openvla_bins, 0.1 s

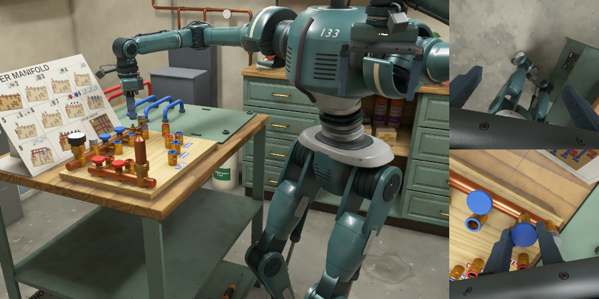R -304 -120 1418, 1 93 38, -30 -36 88, 32. L 283 -110 814, 1 92 38, -95 -12 30, 110. Base. Camera 1399, 0 -92 -39

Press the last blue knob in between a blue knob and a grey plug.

128 130 129 128 128 128 51 128 128 128 128 128 128 255 128 128 128
